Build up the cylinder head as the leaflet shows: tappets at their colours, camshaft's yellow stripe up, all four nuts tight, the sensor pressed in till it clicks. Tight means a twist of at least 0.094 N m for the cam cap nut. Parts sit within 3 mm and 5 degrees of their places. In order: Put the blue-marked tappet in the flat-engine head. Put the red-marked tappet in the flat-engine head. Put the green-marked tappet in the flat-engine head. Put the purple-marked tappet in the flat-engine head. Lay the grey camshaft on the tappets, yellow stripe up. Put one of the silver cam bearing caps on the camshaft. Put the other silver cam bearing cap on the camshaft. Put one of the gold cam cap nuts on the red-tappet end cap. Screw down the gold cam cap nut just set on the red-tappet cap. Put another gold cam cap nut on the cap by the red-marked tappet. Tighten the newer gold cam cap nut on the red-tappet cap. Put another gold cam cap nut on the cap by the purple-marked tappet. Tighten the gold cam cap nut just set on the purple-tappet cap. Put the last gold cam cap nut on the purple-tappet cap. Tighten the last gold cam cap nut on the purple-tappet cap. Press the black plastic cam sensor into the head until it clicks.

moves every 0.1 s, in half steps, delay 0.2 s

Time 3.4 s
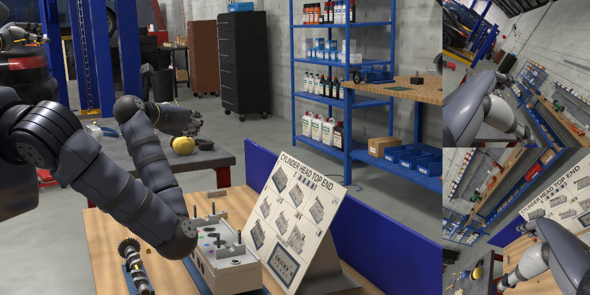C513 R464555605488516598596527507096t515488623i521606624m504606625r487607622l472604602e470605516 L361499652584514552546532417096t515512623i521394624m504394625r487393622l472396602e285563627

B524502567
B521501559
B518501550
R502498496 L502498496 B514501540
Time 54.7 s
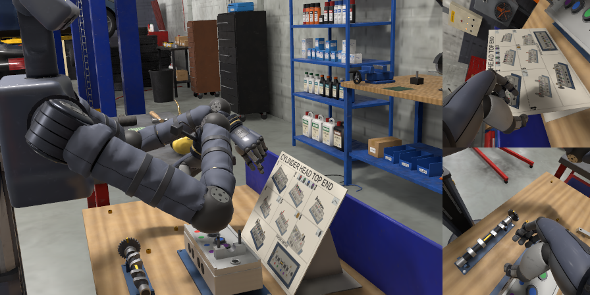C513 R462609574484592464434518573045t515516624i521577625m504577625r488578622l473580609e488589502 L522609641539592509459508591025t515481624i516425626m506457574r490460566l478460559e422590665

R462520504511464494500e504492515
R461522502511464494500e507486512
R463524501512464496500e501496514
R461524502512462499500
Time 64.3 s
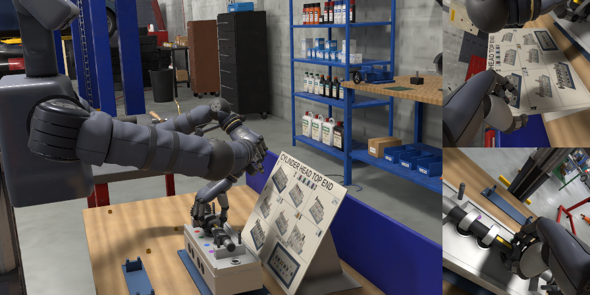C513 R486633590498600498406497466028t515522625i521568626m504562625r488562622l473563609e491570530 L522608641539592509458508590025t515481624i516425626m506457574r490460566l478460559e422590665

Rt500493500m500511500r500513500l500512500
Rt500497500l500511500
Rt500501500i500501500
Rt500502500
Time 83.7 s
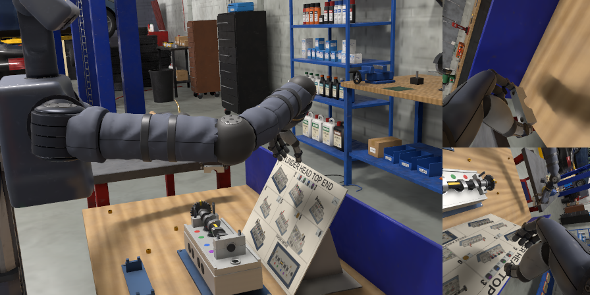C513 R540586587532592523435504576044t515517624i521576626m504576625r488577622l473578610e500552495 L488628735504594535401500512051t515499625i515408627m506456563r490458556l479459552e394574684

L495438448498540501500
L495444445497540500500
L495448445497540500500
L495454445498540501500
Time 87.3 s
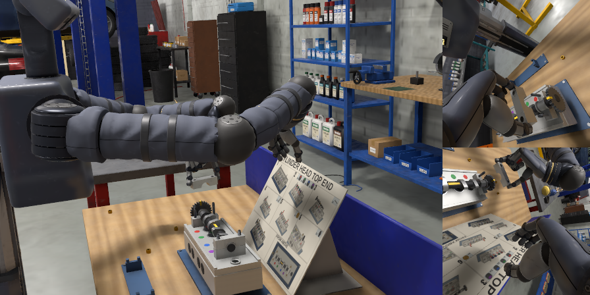C513 R540586586532592523435504576044t515517624i521576626m504576625r488577622l473578610e500552495 L481612611512594468594500535051t516498625i515408627m506455563r490457556l478458551e432571669

L499516498500506500500
hold
hold
L498500497497502500500
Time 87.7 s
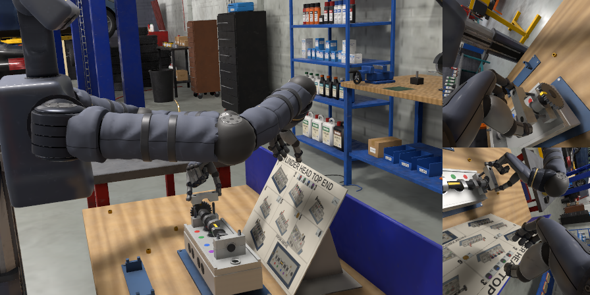C513 R540586587532592523435504576044t515517624i521576626m504576625r488577622l473578610e500552495 L481617610510594467596500529051t516498625i515408627m506455563r490457556l478458551e433572667

L496504495497504500500
L496510495
L497518500
L497524500
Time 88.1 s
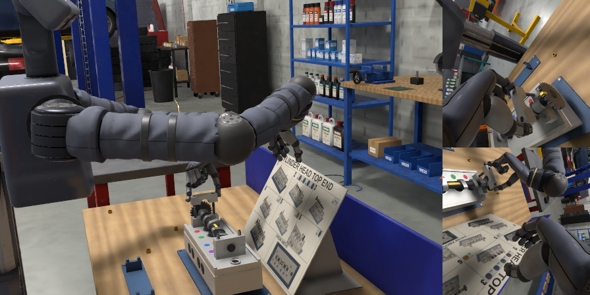C513 R540586587532592523435504576044t515517624i521576626m504576625r488577622l473578610e500552495 L480618610509594466596500527051t516498625i515408627m506455563r490457556l478458551e433573667

L500528500
L501536502
L501540504500500503500
L500528500
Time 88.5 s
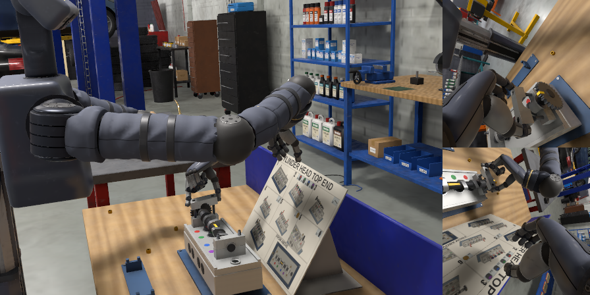C513 R540586586532592523435504576044t515517624i521576626m504576625r488577622l473578610e500552495 L480623610510594466596500527052t515499624i514408627m506455563r490457556l478458551e433575666

L499518498t500481500i500509501
L499510498t500494501i500503501
Lt500501500i500499500
Lt500502500i500497500
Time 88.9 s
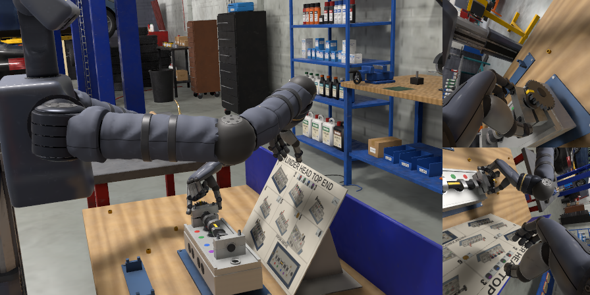C513 R540586586532592523435504576044t515517624i521576626m504576625r488577622l473578610e500552495 L480627610509593465596501527053t516501624i514409627m506455563r490457556l478458551e433577665

L500502500t500502500i500496499
hold
Li500497499
Li500496499
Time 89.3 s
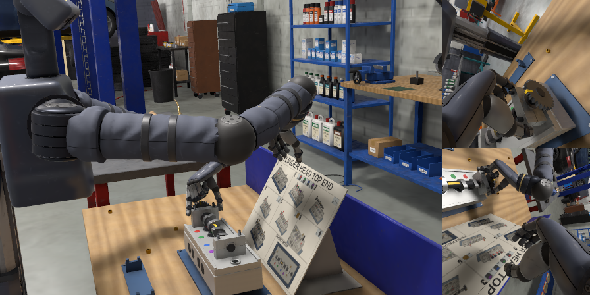C513 R540586587532592523435504576044t515517624i521576626m504576625r488577622l473578610e500552495 L480628610509593465596501527056t516503624i514407627m506455563r490457556l478458551e433577665

hold
hold
Lt499505500i500495499m500501503r500502502l500501502
Li500494499m500501506r500503504l500501503
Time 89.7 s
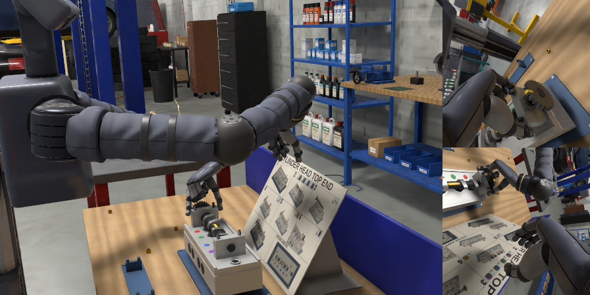C513 R540586587532592523435504576044t515517624i521576626m504576625r488577622l473578610e500552495 L480628610509593465596501527057t516503624i514406627m506455563r490457556l478458551e433577665

Lr500502507l501502506
Lm500500506l500501504
Li500497499m500500506r500500503
Lm500500505r500500502l500500502
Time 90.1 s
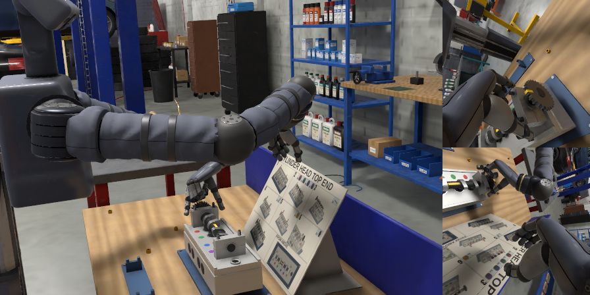C513 R540586587532592523435504576044t515517624i521576626m504576625r488577622l473578610e500552495 L480628610509593466596501527063t515508624i515402626m506456569r490460562l478460556e433577665

Lr500500502
Lr500500502
Lr500500502l501500501
Li500496499l501500501
R500492500e500486500 L500492500e501490502
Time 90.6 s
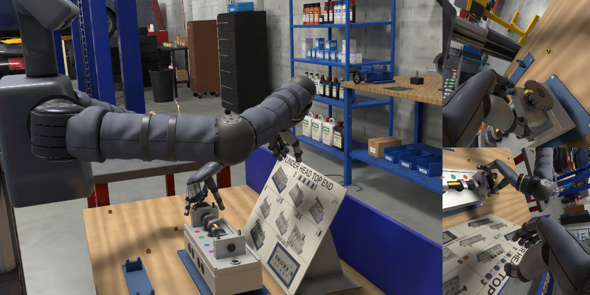C513 R540586587532592523435504576044t515517624i521576626m504576625r488577622l473578610e500552495 L480628610509593466596501527063t515508624i515403626m506456574r490460565l478460558e433577665

R500480500e500474500 L500480500l500501501e501478502
R500466500e500464500 L500466500e500466500
R499456498e500458500 L499456498e500458500
R499446498e501452502 L499446498e501454502
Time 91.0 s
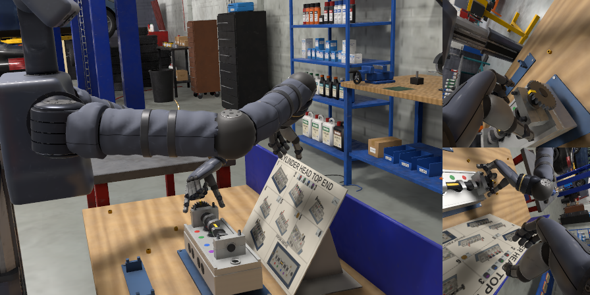C513 R540582587532592523435504576044t515517624i521576626m504576625r488577622l473578610e501547495 L480624610509593465596501527065t515508624i515399625m506456574r490460566l478461559e433573665

R499450498e501456502 L500450500e500456503
R500460500e501460502 L500460500e500460500
R500464500e500462500 L500464500e499462498
R500458500e501458502 L500458500e500458500
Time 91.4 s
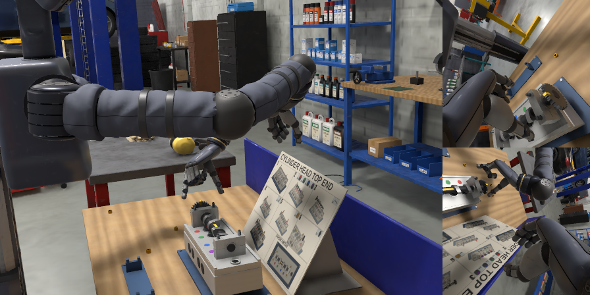C513 R540571586532592523435504576044t515517624i521576626m504576625r488577622l473578610e501538495 L480612610509593466596501527065t515508624i515399625m506456574r490460566l478461559e433564665

R500458500e501458502 L500458500e500458500
R500458500e501458502 L498458501e500458500
R498460501e500458500 L497460500e500458500
R498458501e500458500 L500456500e500458500
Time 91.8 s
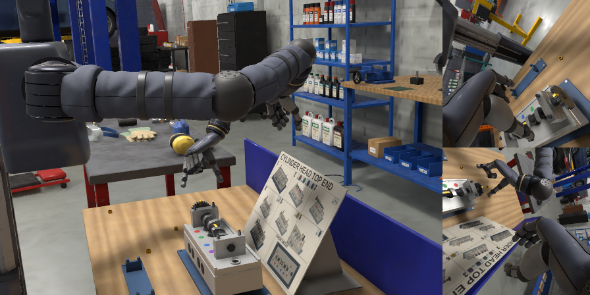C513 R540563586532592523435504576044t515517624i521576626m504576625r488577622l473578610e501529495 L480605610509593466596501527065t515508624i515399625m506456574r490460566l478461559e433555665

R500460500e500460500 L500458500e500460500
R499460498e500460500 L500462500e500460500
R499464498e500462500 L500466500e499462498
R500474500e500466500 L500474500e500466497
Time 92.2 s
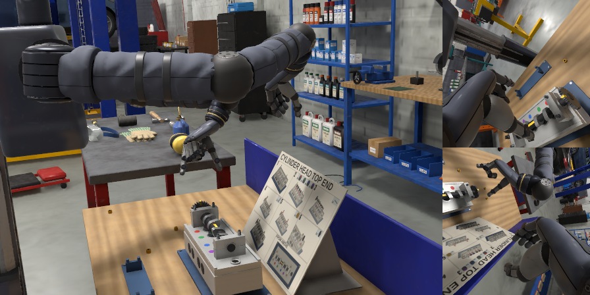C513 R540553587532592523435504576044t515517624i521576626m504576625r488577622l473578610e501520495 L480595610509593466596501527065t515508624i515399625m506456574r490460566l478461559e433546665

R500488500 L499486498
hold
L500500500
hold
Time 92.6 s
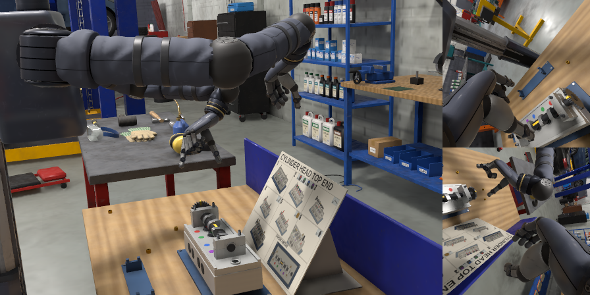C513 R540551586532592523435504576044t515517624i521576626m504576625r488577622l473578610e501516495 L480592610509593466596501527065t515508624i515399625m506456574r490460566l478461559e433542665

hold
L503500500500494500500t500497500i500502500
L507502502503484500500t500489500i500510500
R500498500 L512506503503476500500t500488499i500511499
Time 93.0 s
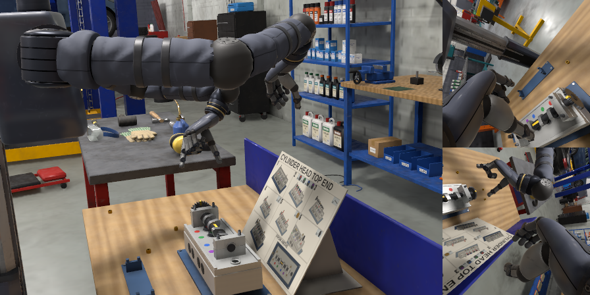C513 R540551586532592523435504576044t515517624i521576626m504576625r488577622l473578610e501516495 L480592610509593466596501529064t515507624i515399625m506456574r490460566l478461559e432542665

L514508504503470500500t500489495i500511494
L515512506503466500500t500490489i501512484
L516512508504462502500t501489484i502511484
L515510509502462503500t501490486i502510488
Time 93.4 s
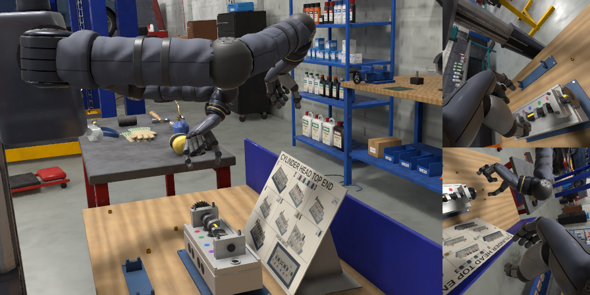C513 R540550587532592523435504576044t515517624i521576626m504576625r488577622l473578610e501516495 L484595611516594472586501551037t515490617i515419615m506456574r490460566l478461559e430543667

L513512510501462502500t501489492i501510496
L511514511503462500500t501490497i501510499
L513512513504462502500t500495499i500505500e478498514
L511512514502462503500i500504500e478496514
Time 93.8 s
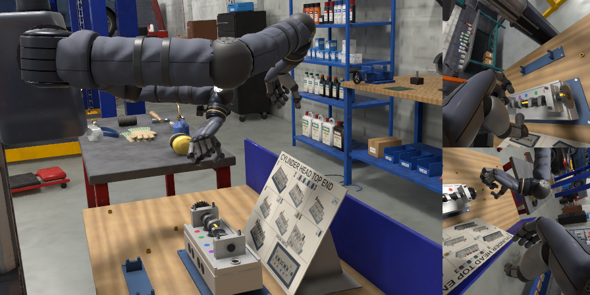C513 R540550586532592523435504576044t515517624i521576626m504576625r488577622l473578610e501516495 L487597613521595478570501571020t517479607i517430608m506456574r490460566l478461559e425545669

L510512515501462502500i500502500
L507512515501462502500
L505512516502462503500t501497500
L505512516502462503500t500499500
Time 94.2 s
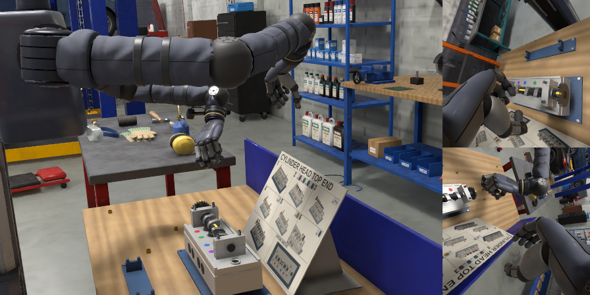C513 R540550587532592523435504576044t515517624i521576626m504576625r488577622l473578610e501515495 L489600617524596487544501590017t516477606i517433608m506456574r490460566l478461559e421545672

L504512518502462503500t501497499i501504499m500500499r500500499l501500499
L502512516500462503500t500498500i500501500m500500501r500501500l501500500
L504512518500462503500t500496499i500503499m500500499r500500499
L502512516500462503500t500499501i499498501m500500501r500500501
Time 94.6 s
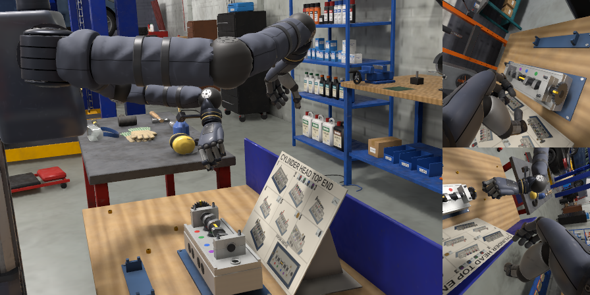C513 R540550586532592523435504576044t515517624i521576626m504576625r488577622l473578610e501515495 L490603621524597494521500598013t517474606i518435607m506457573r490460566l479461559e415545674

L501512517501462504500
L500512516500462503500
L501512517500462503500e476492514
L499510518500462503500
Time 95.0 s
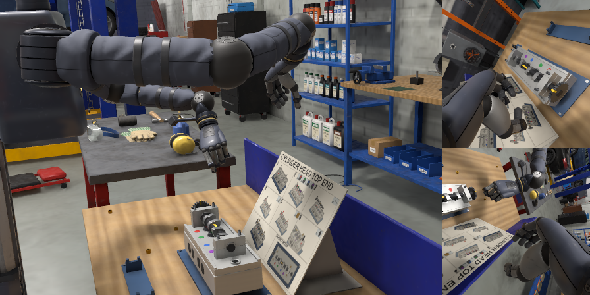C513 R540550587532592523435504576044t515517624i521576626m504576625r488577622l473578610e501515495 L490606625522598502489501599013t517473607i517433608m506457574r490460566l479461559e409546677

L499510518500462503500
L498512517500464503500
L498512517498464504500
L498512517498462504500
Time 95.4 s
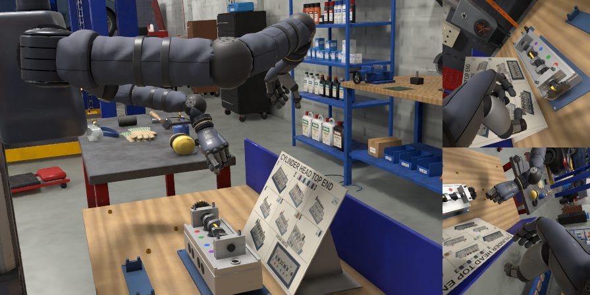C513 R540550587532592523435504576044t515517624i521576626m504576625r488577622l473578610e501515495 L490608629518598506465501594013t517473607i517433608m506457574r490460566l479461559e405544679

L498512517500462503500
L497512515500462503500
L496512518498462504500
L496510518497462502500
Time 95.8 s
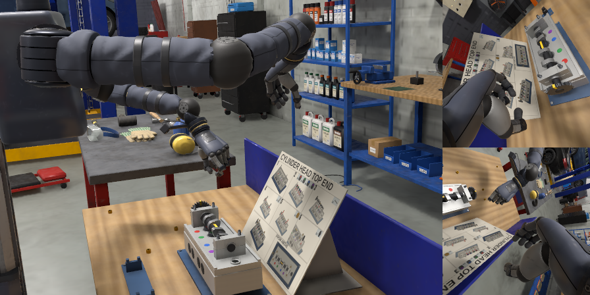C513 R540550587532592523435504576044t515517624i521576626m504576625r488577622l473578610e501515495 L490611633513599510440500580013t517473607i517433608m506457574r490460566l479461559e401544680

L496512518497462502500
L496514518497462502500
L496514518497462502500
L495512519498460501500
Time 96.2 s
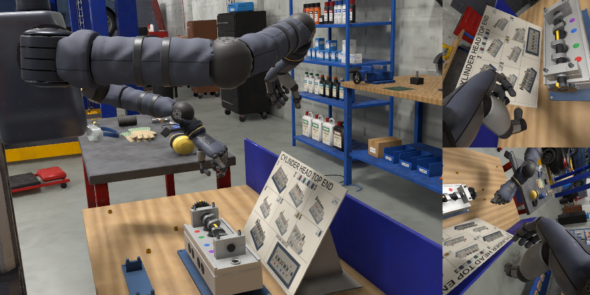C513 R540550587532592523435504576044t515517624i521576626m504576625r488577622l473578610e501515495 L489614637508599510420500560013t517473607i517433608m506457574r490460566l479461559e397546680

L493514521498460501500
L493514521497462502500
L495514519496462501500
L493516521496462501500
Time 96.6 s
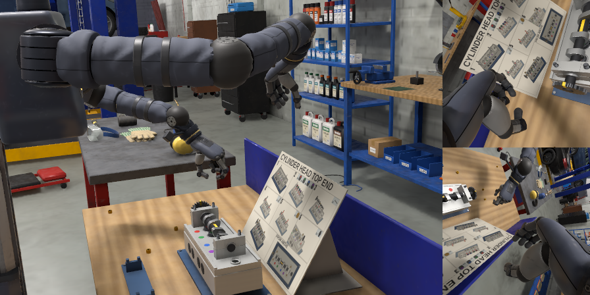C513 R540550586532592523435504576044t515517624i521576626m504576625r488577622l473578610e501515495 L487616641504599510406500535013t517473607i517433608m506457574r490460566l479461559e393549679

L493518521497462500500
L492518522498462501500
L490520520498462501500
L490520523497462500500
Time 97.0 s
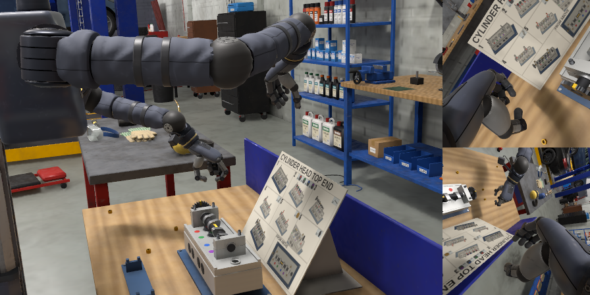C513 R540550587532592523435504576044t515517624i521576626m504576625r488577622l473578610e501515495 L486620645501600508400500507013t517473607i517433608m506457574r490460566l479461559e390554677

L489522524497462500500
L488526527497462500500e489516489
L487530528496462498500
L483534531496462498500
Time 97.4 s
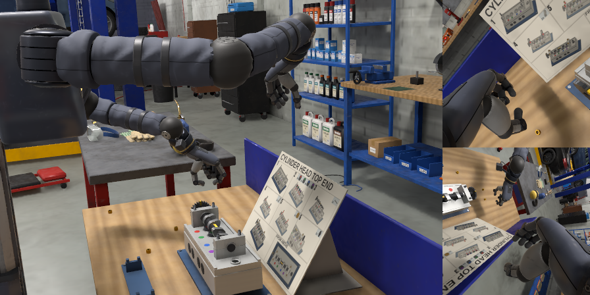C513 R540550587532592523435504576044t515517624i521576626m504576625r488577622l473578610e501515495 L483626652499600504403500475013t517473607i517433608m506457574r490460566l479461559e387558674

L479540532497462500500
L476550534497462500500
L473562537497464500500
L471576531499468498500
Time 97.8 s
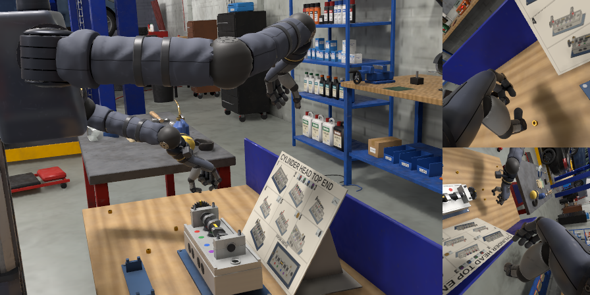C513 R540550586532592523435504576044t515517624i521576626m504576625r488577622l473578610e501515495 L478636659499600501414499449013t517473607i517433608m506457574r490460566l479461559e384563670

L472580522499476498500
L477570510499484498500
L485552504e501518482
L492528499502496499500e504508492
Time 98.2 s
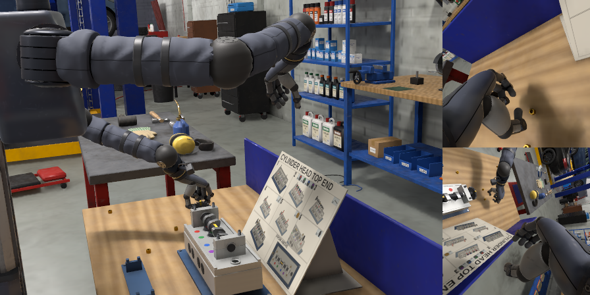C513 R540550587532592523435504576044t515517624i521576626m504576625r488577622l473578610e501515495 L474650663500600499423499437013t517473607i517433608m506457574r490460566l479461559e381569664

Le500502497
L500500500500500500500
L500500500
hold
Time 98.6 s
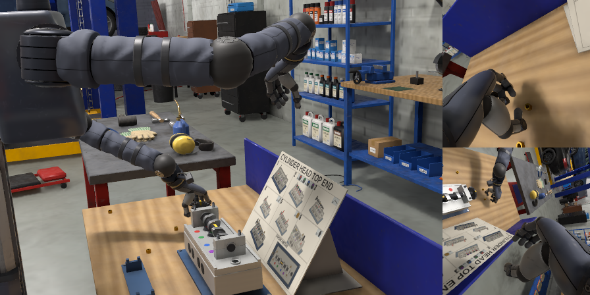C513 R540550586532592523435504576044t515517624i521576626m504576625r488577622l473578610e501515495 L473653662500600500424500435013t517473607i517433608m506457574r490460566l479461559e382570662

L500502500
L500512500500502500500
L502524499
L500536497500504500500
L500542497500504500500
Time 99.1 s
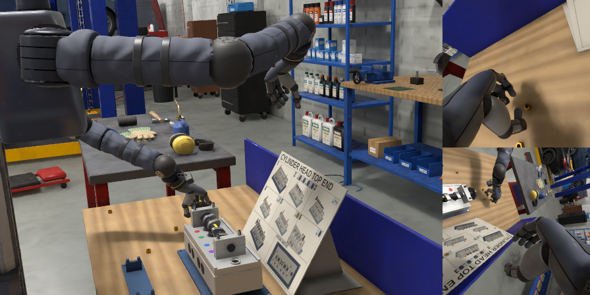C513 R540550586532592523435504576044t515517624i521576626m504576625r488577622l473578610e501515495 L473655663500600500423500436013t517473607i517433608m506457574r490460566l479461559e382571661

L500536500500504500500
L500526500t501496500i501505500
L498516501t501495500
L500508500i501506500
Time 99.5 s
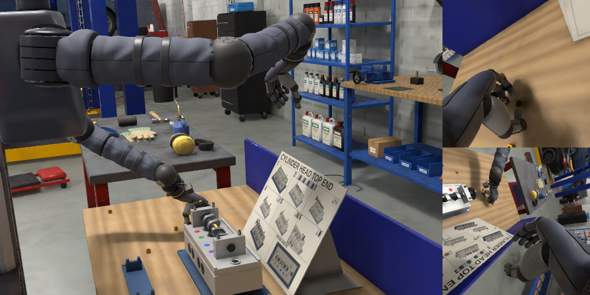C513 R540550587532592523435504576044t515517624i521576626m504576625r488577622l473578610e501515495 L473664662500600500421500438012t517472607i517434608m506457574r490460566l479461559e384574658

L500502500t500497500i501506500
L500500500i500506500
Li500506500
Lt500502499i500501499
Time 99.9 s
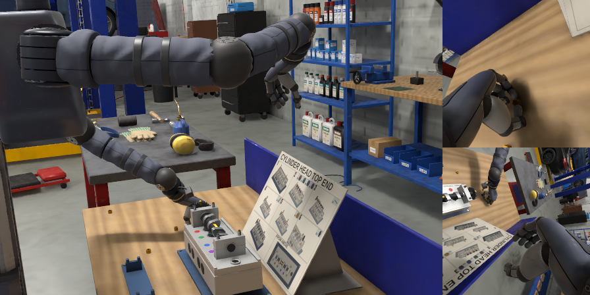C513 R540550586532592523435504576044t515517624i521576626m504576625r488577622l473578610e501515495 L473665662500600500421500438003t518468607i519441609m506457574r490460566l479461559e385574658

Lt500499498i501503497m500500499r500500499l500500499
Lt500495497i501505496m500500497r500500497l500500498
L500498500t501493497l501500497
L500492500m500500497r500500497
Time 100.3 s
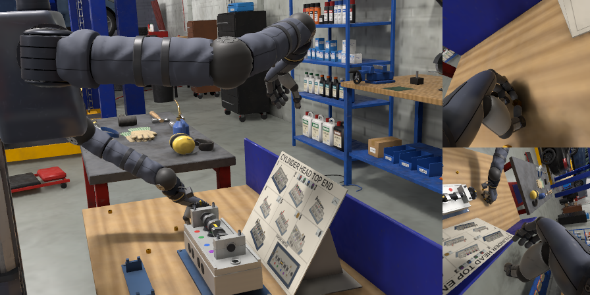C513 R540550587532592523435504576044t515517624i521576626m504576625r488577622l473578610e501515495 L473665662500600500421500438003t518468606i519443607m506457573r490460565l479461559e385574658

L500482500t500494498i501507497m500500497r500500497l501499497
L499472498m500500497r500500497
L500462497500498500500m500500497r500500497l500500498
L501444494m500500497r500500497l500500498
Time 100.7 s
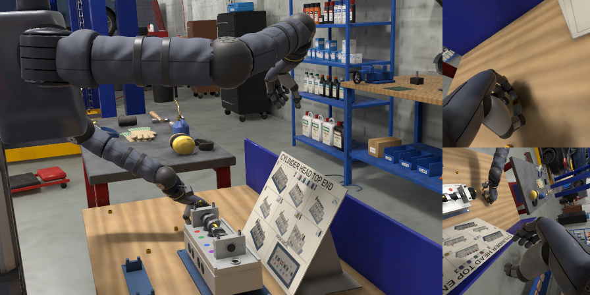C513 R540550587532592523435504576044t515517624i521576626m504576625r488577622l473578610e501515495 L473662662500600500421500438002t518466606i518443608m506456570r490460562l479461556e383573659

L503428490500498500500e489476529
L505414481500496500500i502508496m500500497r500499497l500499498e492474529
L509406470500494500500e499480521
L512408457498494501500e507490512
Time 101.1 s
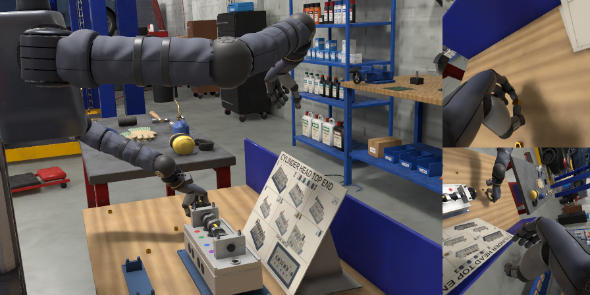C513 R540550587532592523435504576044t515517624i521576626m504576625r488577622l473578610e501515495 L473649661500600500422500437002t518466606i518443608m506456566r490460559l479460553e381569664

L516414449498494501500m500499498r500499499l500499499e517500502
L521422436500494500500e529510488
L523430426500494500500e540520476
L524442417501494502500r499499499l500499499e548528464
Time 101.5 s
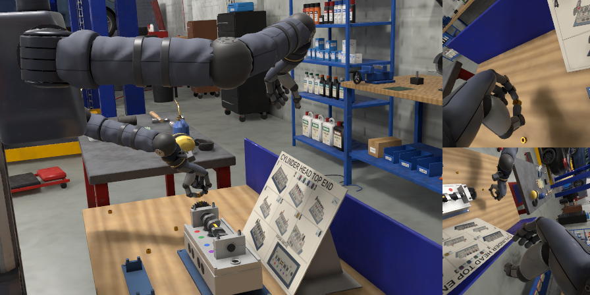C513 R540550587532592523435504576044t515517624i521576626m504576625r488577622l473578610e501515495 L476630651500600500426500433002t518466606i520443608m506456564r490459557l478459552e384568665

L526454411501494502500e555534454
L528468407500494500500e561536445
L527482405498494501500e560534437
L526500411498494501500e553530435
